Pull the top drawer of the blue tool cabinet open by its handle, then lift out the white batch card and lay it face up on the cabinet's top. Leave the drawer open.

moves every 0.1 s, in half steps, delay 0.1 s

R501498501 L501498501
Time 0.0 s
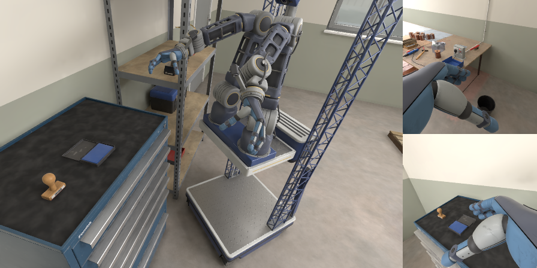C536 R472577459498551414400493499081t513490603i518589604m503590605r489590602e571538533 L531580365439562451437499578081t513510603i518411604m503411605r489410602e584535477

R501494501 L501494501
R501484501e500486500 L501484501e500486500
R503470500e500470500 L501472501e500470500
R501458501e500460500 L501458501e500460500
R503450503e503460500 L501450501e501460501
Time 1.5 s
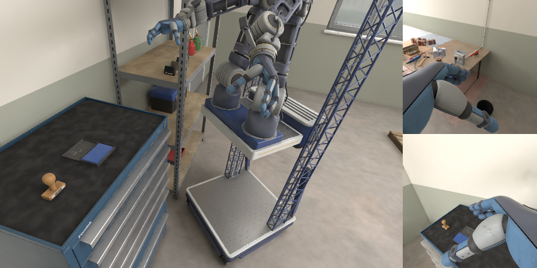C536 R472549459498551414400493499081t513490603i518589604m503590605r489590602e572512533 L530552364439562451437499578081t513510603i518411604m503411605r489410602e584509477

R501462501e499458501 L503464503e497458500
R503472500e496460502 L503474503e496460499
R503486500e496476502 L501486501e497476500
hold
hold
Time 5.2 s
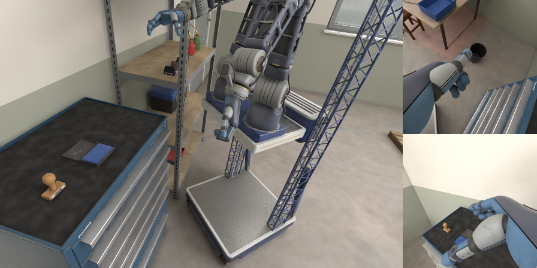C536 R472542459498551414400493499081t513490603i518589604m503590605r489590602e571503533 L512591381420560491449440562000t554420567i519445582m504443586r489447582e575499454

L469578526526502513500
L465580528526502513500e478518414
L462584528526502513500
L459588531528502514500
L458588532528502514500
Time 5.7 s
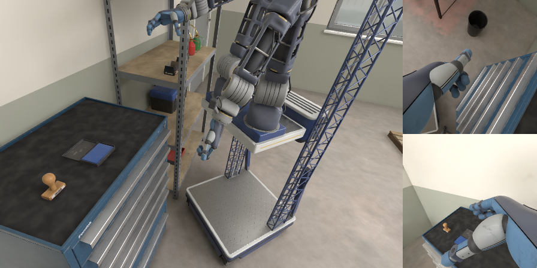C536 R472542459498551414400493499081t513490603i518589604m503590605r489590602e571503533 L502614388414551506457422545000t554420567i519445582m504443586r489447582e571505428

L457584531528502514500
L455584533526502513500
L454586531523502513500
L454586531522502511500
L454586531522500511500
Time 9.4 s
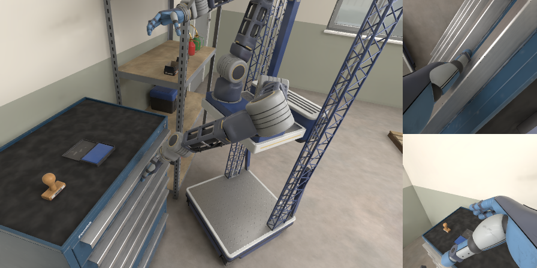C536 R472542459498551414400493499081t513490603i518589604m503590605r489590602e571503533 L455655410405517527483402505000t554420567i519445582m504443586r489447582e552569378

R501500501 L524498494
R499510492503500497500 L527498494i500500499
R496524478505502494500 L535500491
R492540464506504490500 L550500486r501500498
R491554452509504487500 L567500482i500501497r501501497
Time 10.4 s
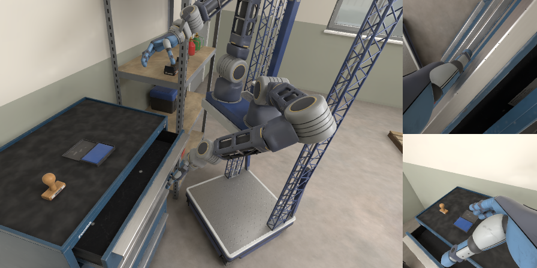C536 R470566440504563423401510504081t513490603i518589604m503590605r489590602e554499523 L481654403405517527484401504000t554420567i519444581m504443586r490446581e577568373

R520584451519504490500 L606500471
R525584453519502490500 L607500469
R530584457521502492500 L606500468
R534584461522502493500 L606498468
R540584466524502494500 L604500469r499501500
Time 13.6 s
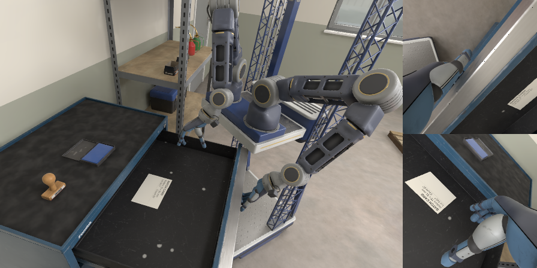C536 R505635423508598480402511518067t513490603i514589604m503550591r490556598e522517470 L546654384405517527484401504000t554420567i519444581m504443586r490447581e628553393

Rr501488467 Lr500500499
Li500500499
Rm500500495r500500495
R500498500t500505501i500494501 Li500490507m500487507r499490507
R491504492t500510499i500486495 L506508500i500485507r498484508
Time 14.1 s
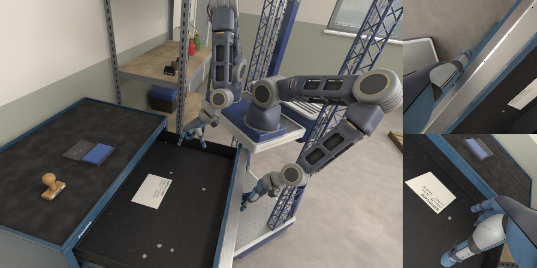C536 R505635423508598480402511518060t513490603i513588604m505537564r491533556e522517470 L546654384405517527484401504000t554420567i519444581m504442586r490446582e628553393

R478514480t500512494i500485489 L504520501498500496500i500486506r498484506
R464524465t500513488i500488487 L504528501498500493500i500493501r499492502
R453530456t500511488i500498494 L513530498498500490500i501500500r501501500
R443538450500500503500t500505493i500497497 L534520492496500486500i500503499
R436544446t500503498i500500499 L550506488493500483500
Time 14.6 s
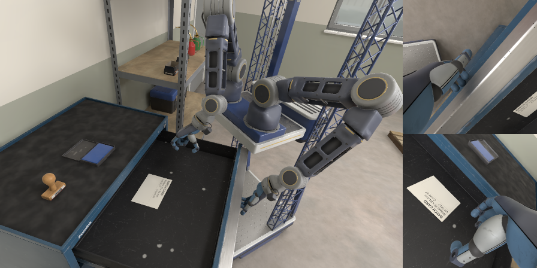C536 R496641414508598480402511518032t513509593i513570593m505537562r491533556e516526463 L549661383406523527478403506000t554420567i519430588m504430593r488432589e625554390

R434548447t500504501i501493498m500500499r500500499 L553496488495500482500r500502500
R433552452t500500499i500499500m500499500r500501500 L546490490496500483500
R435558459t500505498i501495498r500500499 L535490491496500489500
R440560465500498503500t500500498i500502500m500500501r500500501 L525492496498500493500
R448556478 L514494499
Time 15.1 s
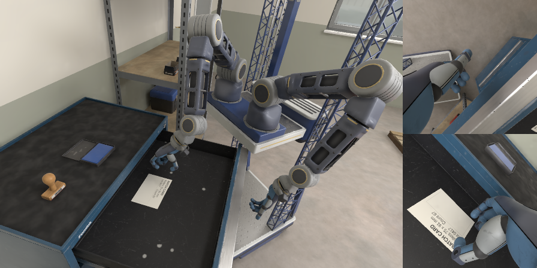C536 R480654402507598480402510518027t513512591i513566591m505536562r491534555e507540455 L560661380410536525466407509000t554420567i519432588m504430593r489434589e622546393

R458548490499500501500t500498500
R473536497
R485524502r500500499
R492514503
R496508504
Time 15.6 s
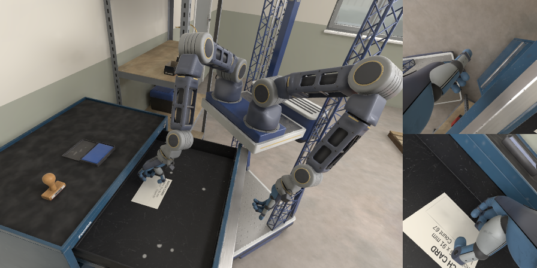C536 R469667398506598481402509517028t513511591i513568591m505537563r491534556e501553451 L562660380411537525464407509000t554420567i519432588m504430593r489434589e621545393

hold
hold
R501498501 L500498503499500499500
hold
hold
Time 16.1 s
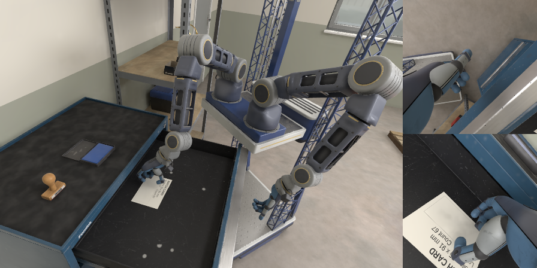C536 R469668398506598480402509517028t513511591i513568591m505537563r491534555e501553451 L561660380411538525464407510000t554420567i519432588m504430593r489434589e621544393

L501498501
hold
R497500503
R492504503
R485508505
R479512508
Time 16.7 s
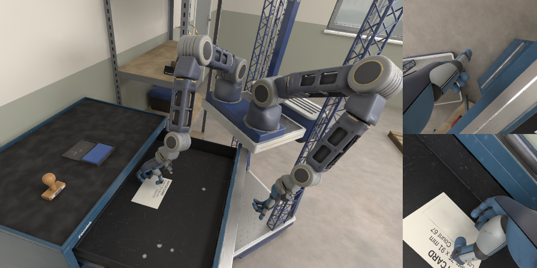C536 R468669399506598480402509517028t513511591i513568591m505537563r491534555e501554451 L561660380411538525464407510000t554420567i519432588m504430593r489434589e621544393

R475518510
R474524509
R481524507
R490524505
R497516503
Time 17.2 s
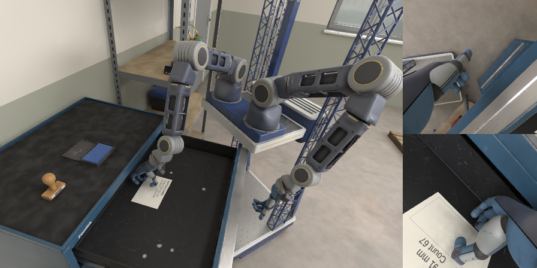C536 R461675400506598480402509517028t513511591i513568591m505537563r491534555e497560450 L561660380411538525464407510000t554420567i519432588m504430593r489434589e621544393

R501508501
hold
hold
R508500499
R518498497500500500500
R525498496
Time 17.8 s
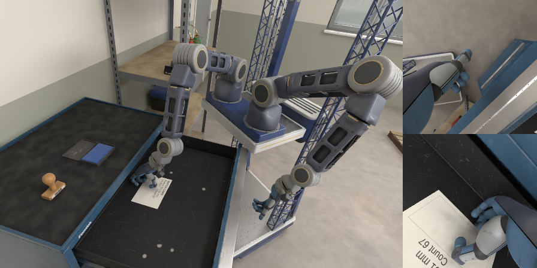C536 R462676400505598480402509517028t513511591i513568591m505537563r491534555e497561450 L561660380411538525464407510000t554420567i519432588m504430593r489434589e621544393

R529498494500500497500
R536498492498500496500
R547498489497500495500i499499501
R561498485497500492500
R571498483498500490500
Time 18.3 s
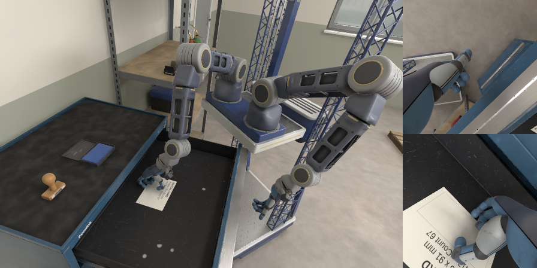C536 R472676397508597479402512517028t513511591i513568591m505537563r491534555e502559448 L561660380411538525464407510000t554420567i519432588m504430593r489434589e621544393

R577498480498500490500
R578498478498500490500
R578500481498500493500
R578500481
R579500479
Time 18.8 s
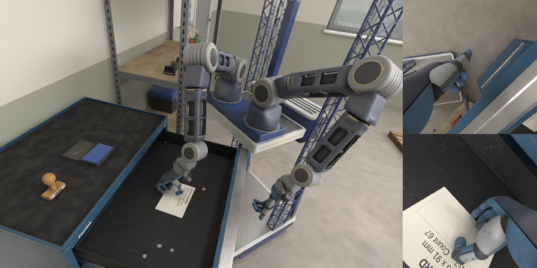C536 R492676392515596478403519517028t513511591i513567592m505537563r491534555e509558444 L561660380411538525464407510000t554420567i519432588m504430593r489434589e621544393

R579500479
R579500479
R577500480
R564502485
R550502488i500501500
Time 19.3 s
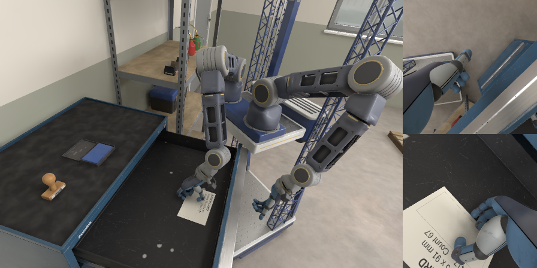C536 R512676386515596478403519517028t513511591i513567592m505537563r491534555e519560439 L561660380411538525464407510000t554420567i519432588m504430593r489434589e621544393

R536500492
R525500496
R515500498
R511500499
hold
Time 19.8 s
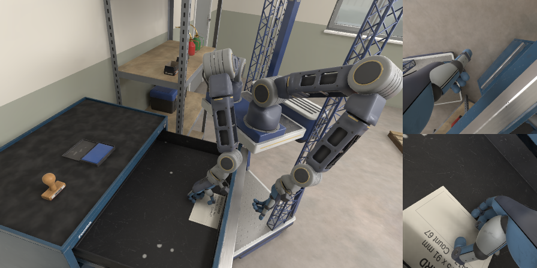C536 R519676384515596478403519517029t513511591i513568591m505537563r491534555e522561438 L561660380411538525464407510000t554420567i519432588m504430593r489434589e621544393

R506500500i500499500
Ri500498500
Ri500497500
hold
R501496501498498496500i500496501
R499492501498498493500
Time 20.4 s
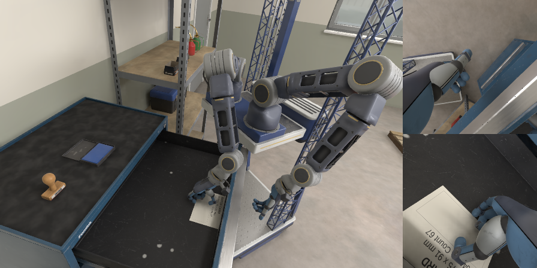C536 R520676384515596478403519517029t513511591i513570591m505537563r491534555e522560438 L561660380411538525464407510000t554420567i519432588m504430593r489434589e621544393

R499488501496500489500i500495500
R499484501495500485500
R500480503493500478500
R499478501491500471500i500495499
R499476501491500468500
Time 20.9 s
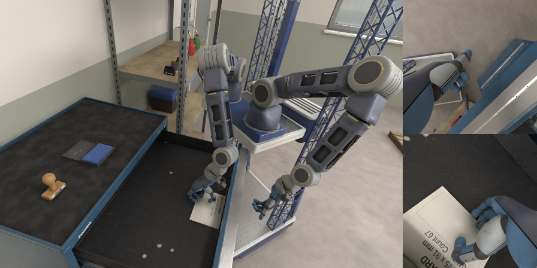C536 R519672384529592474407534516029t513511591i513569592m505537563r491534555e513556443 L561660380411538525464407510000t554420567i519432588m504430593r489434589e621544393

R500474503491498468500
R503470503491498468500
R504470501491500471500
R506470500494500473500
R510470498496498475500
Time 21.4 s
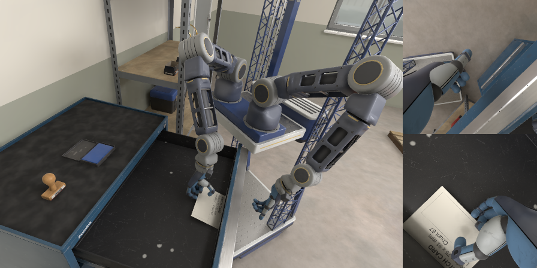C536 R519665384551580468419557512028t513511591i513567591m505537563r491534555e501554450 L561660380411538525464407510000t554420567i519432588m504430593r489434589e621544393

R510472498498500475500
R511472499498500475500
R513472498500500479500i500499500
R515476498500498484500i500501501
R514492496505494497500i500503500
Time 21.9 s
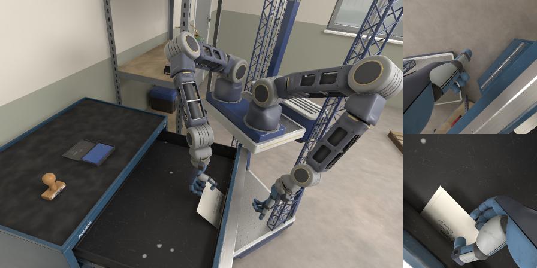C536 R523657383568565467434574511027t513511591i513564591m505537563r491534555e488558459 L561660380411538525464407510000t554420567i519432588m504430593r489434589e621544393

R510508498510492509500
R508508499508494509500
hold
hold
R500498500500500500500
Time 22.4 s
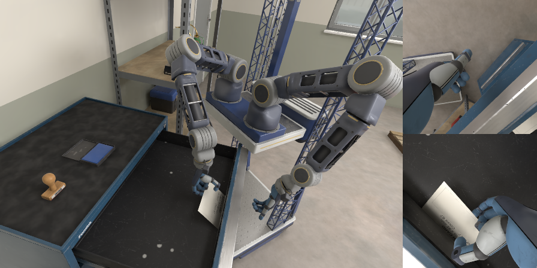C536 R525658382567569473431571512028t513511591i513567591m505537563r491534555e490559456 L561660380411538525464407510000t554420567i519432588m504430593r489434589e621544393

hold
hold
R500498503t500504500i500494500
R499500504t501512500i501488501
R497502503i501488501
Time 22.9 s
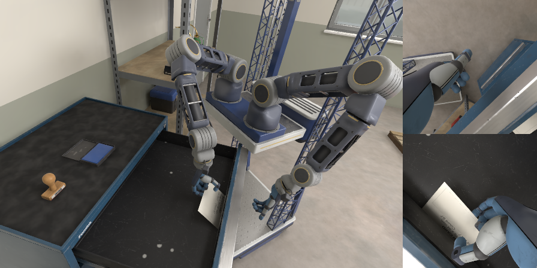C536 R524658382567569473431571512024t513513591i513564591m505537563r491534555e490559456 L561660380411538525464407510000t554420567i519432588m504430593r489434589e621544393

R497502503t501508500
R497502503t501504500i501495500
R497504503t501503500
R497506503t500498500i500498499
R500508503t500499499i501495498m500500498r500500499
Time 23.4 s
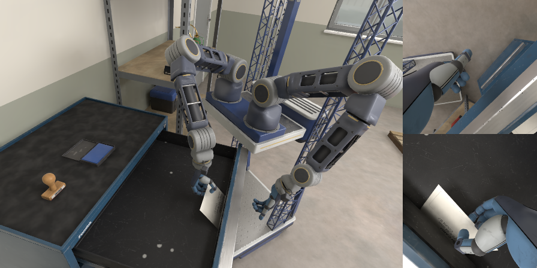C536 R524659382567569473431571512007t515525591i515553592m505537563r491534555e490560456 L561660380411538525464407510000t554420567i519432588m504430593r489434589e621544393

R501508501t500500499i500499500m500500499r500500501
R501506501t500502499i500498499r500500499
Rt500504499i500498499m500500497r500500498
R503500503i500497499
R503500503m500500497r500500498
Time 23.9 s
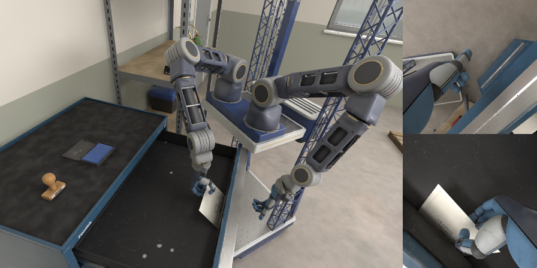C536 R523661382567569473431571512005t515525590i515550591m505537560r491534554e490561456 L561660380411538525464407510000t554420567i519432588m504430593r489434589e621544393

Rt500500501i499503501m500499503r500500502
Rt500503501i500497501m500500504
Rt500504501
Rt500505500
Rt500504500i500501500
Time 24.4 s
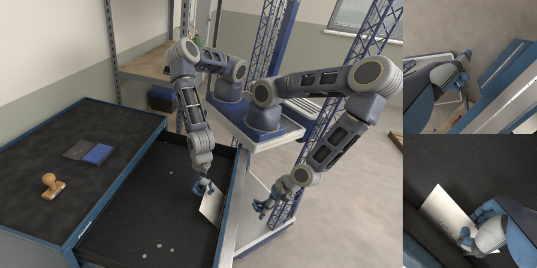C536 R523661383567569473431571512000t515530590i515547592m505536561r491534555e490561456 L561660380411538525464407510000t554420567i519432588m504430593r489434589e621544393

Rt500504500
Rt500503500
Rt500504500
Rt500500499i500498499
Rt501502498i501495498m500500499r500500498
Rm500500497
R501500501t500502499r500500497
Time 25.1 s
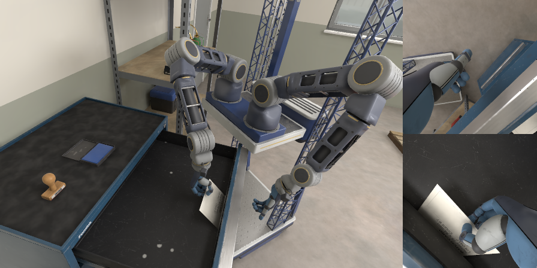C536 R523661383567569473431571512000t515535590i516547591m505536560r491534555e490561456 L561660380411538525464407510000t554420567i519432588m504430593r489434589e621544393

R499494501m500500497
R495486503r500500498
R489474506m500500497r500500498
R483464507t500502499r500500498
R481458507m500501498r500501498
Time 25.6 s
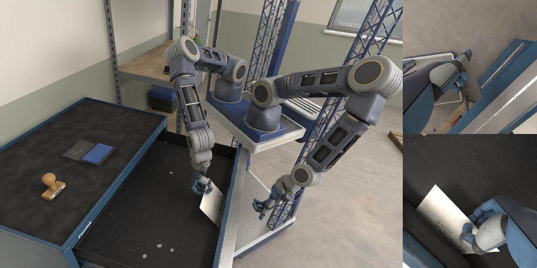C536 R522657383567569473431571512000t515535589i516545591m505536556r491534551e488558458 L561660380411538525464407510000t554420567i519432588m504430593r489434589e621544393

R482458508
R486464507r500501499
R490474505r500501499
R493486505
hold
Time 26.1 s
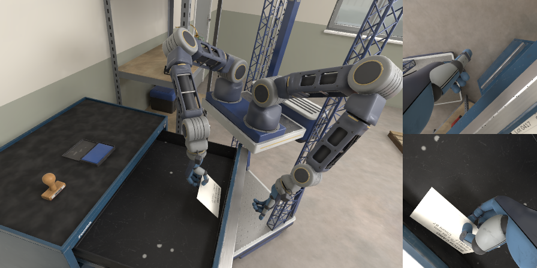C536 R518649384567569473431571512000t515536589i516545591m505537554r491535549e487554462 L561660380411538525464407510000t554420567i519432588m504430593r489434589e621544393

hold
hold
R491488510
R477476520t501502499
R461462529503502500500e484474536
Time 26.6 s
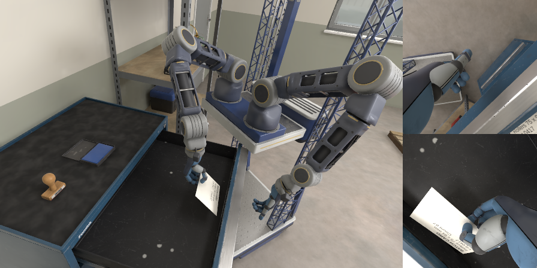C536 R516647386567569473431572512000t515536589i516545591m505537554r491535548e486554463 L561660380411538525464407510000t554420567i519432588m504430593r489434589e621544393

R448454537e480470547
R441446546e477466560
R434442551501502499500e476466567
R428442554
R427444556504502498500
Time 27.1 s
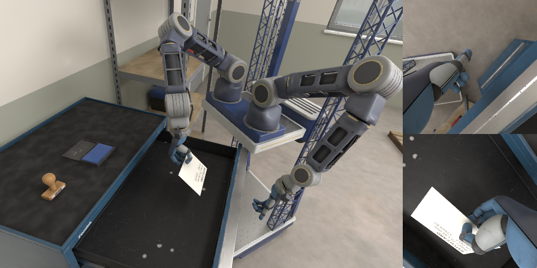C536 R499633398567569473432572514000t515536589i516545591m505537554r491535548e479544481 L561660380411538525464407510000t554420567i519432588m504430593r489434589e621544394

R427450556
R424456556503502500500
R421462559503502500500
R420468560
R419476562504502498500
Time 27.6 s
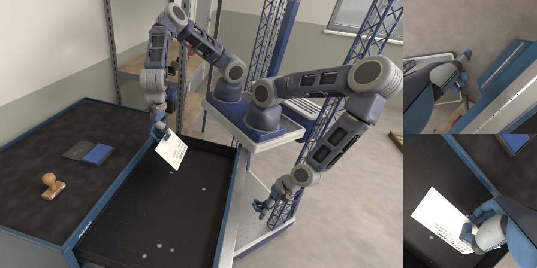C536 R478622413567569474432572517000t515536589i516545591m505537554r491535548e475540498 L561660380411538525464407510000t554420567i519432588m504430593r489434589e621544394

R419482562
R419488562503502500500
R416494562503502500500
R416500562504502498500
R418502563504502498500
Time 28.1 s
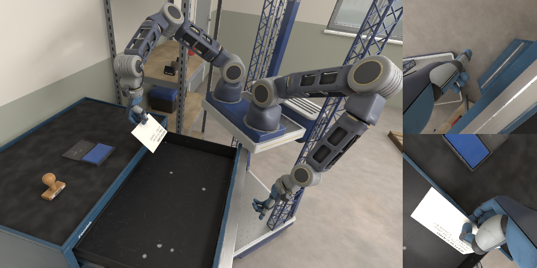C536 R455620429567570475434572521000t515536589i516545591m505537554r491535548e470543510 L561660380411538525464407510000t554420567i519432588m504430593r489434589e621544394

R417504563503504500500
R420510560
R436526548503502500500
R457542534e485528502
R480542517
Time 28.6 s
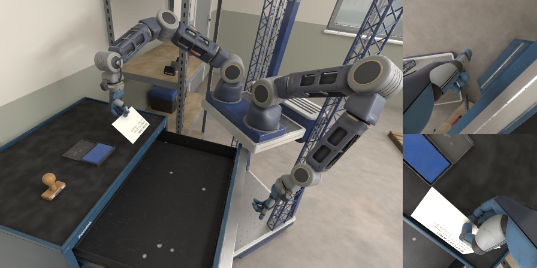C536 R437624442567570475435572524000t515536589i516545591m505537554r491535548e466549516 L561660380411538525464407510000t554420567i519432588m504430593r489434589e621544394

R495530506
R500520503
R501512501
hold
hold
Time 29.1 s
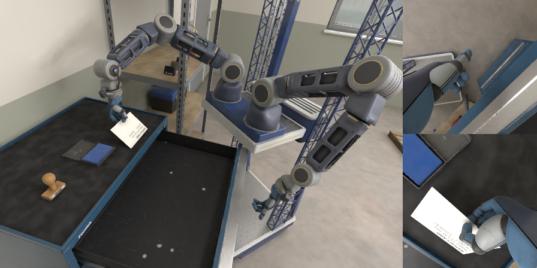C536 R435631443567570475435572524000t515536589i516545591m505537554r491535548e464553515 L561660380411538525464407510000t554420567i519432588m504430593r489434589e621544393

hold
R497500503t500501500i500499500
R495504503t500501500i500499500
R495508503502500504500t500498500i500502500
R495510503504500511500t500495500i500504500
R495518503507500519500t500488500i499511500m500500502r500499502
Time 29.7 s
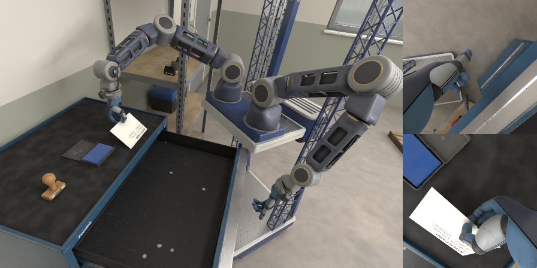C536 R434632444566571475434571525000t515535590i516546591m505537554r491535548e464553515 L561660380411538525464407510000t554420567i519432588m504430593r489434589e621544393

R493526505507500525500t499486502i498512500m500499505r500499504
R495530503510500528500i498508500m500499506r500499505
R495530503512500529500t499495500m500500505r500499504
R495524503510500531500m500500503r500500503
R495516506509500526500m500500502r500500502
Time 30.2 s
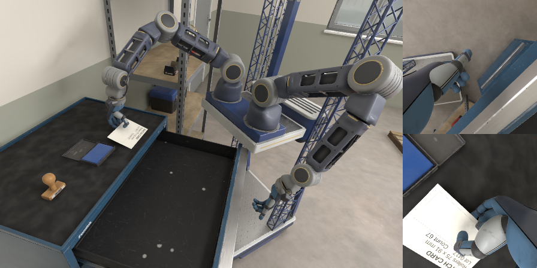C536 R432640444549585482420552530014t514520591i514558591m505536560r491534553e467549510 L561660380411538525464407510000t554420567i519432588m504430593r489434589e621544393

R490508505507500519500
R485502508505500512500
R485496508503500508500
R488494508
R493494505500500503500
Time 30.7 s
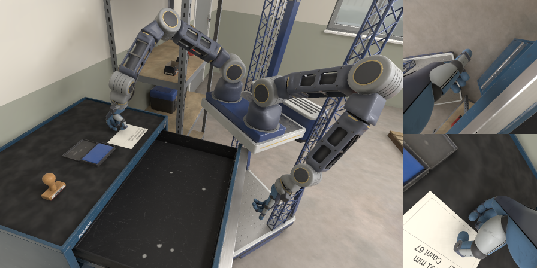C536 R427642446534593487413537532015t514520590i514558591m505536562r491534555e469546506 L561660380411538525464407510000t554420567i519432588m504430593r489434589e621544393

hold
hold
hold
R501486501t499489501i499512501
R503472503t499485508i498520511
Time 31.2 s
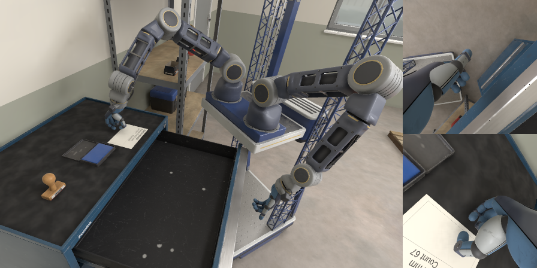C536 R427642446534593487412536532015t514520590i514559591m505536562r491534555e469545506 L561660380411538525464407510000t554420567i519432588m504430593r489434589e621544393

R507456501t500480513i499528512
R514444499500500503500t499479510i500519508
R528436498503500505500t500484505
R541438499503500508500
R555446495503500508500t500497500
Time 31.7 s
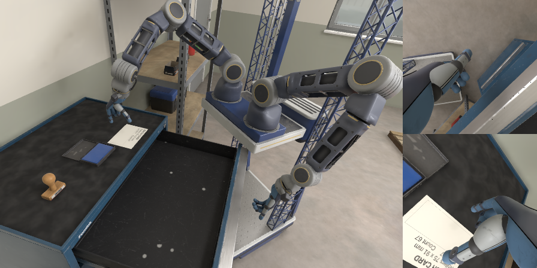C536 R432627446530595489411532533060t513490603i513589604m505536562r491534555e476534508 L561660380411538525464407510000t554420567i519432588m504430593r489434589e621544393

R563452495504500511500
R566456494505500512500
R565458496505500512500
R559462496505500510500
R554466497503500508500
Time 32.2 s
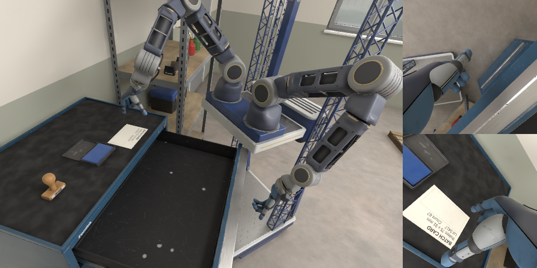C536 R447617445520598492408522534060t513490603i513589604m505536562r491534555e487523506 L561660380411538525464407510000t554420567i519432588m504430593r489434589e621544393

R540474498502500507500
R528482498502500504500
R516490500
hold
hold
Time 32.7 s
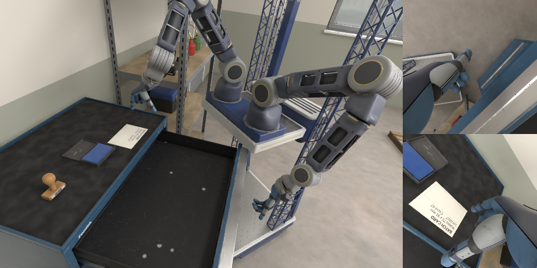C536 R454612444516598494408517534060t513490603i513589604m505536562r491534555e494517505 L561660380411538525464407510000t554420567i519432588m504430593r489434589e621544393

hold
hold
hold
R501498501
hold
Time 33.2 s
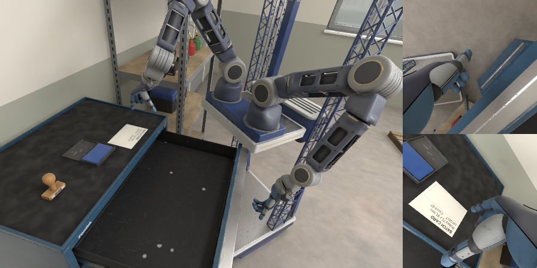C536 R454612444516598494408518534060t513490603i513589604m505536562r491534555e494517505 L561660380411538525464407510000t554420567i519432588m504430593r489434589e621544393

hold
hold
hold
hold
hold
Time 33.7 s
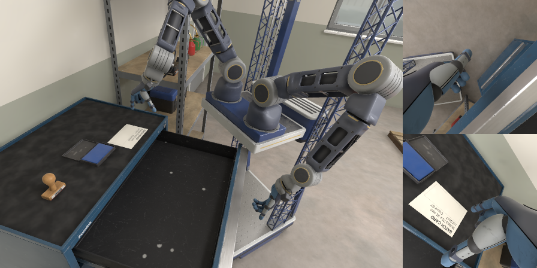C536 R454612444516598494408518534060t513490603i513589604m505536562r491534555e494517505 L561660380411538525464407510000t554420567i519432588m504430593r489434589e621544393

done
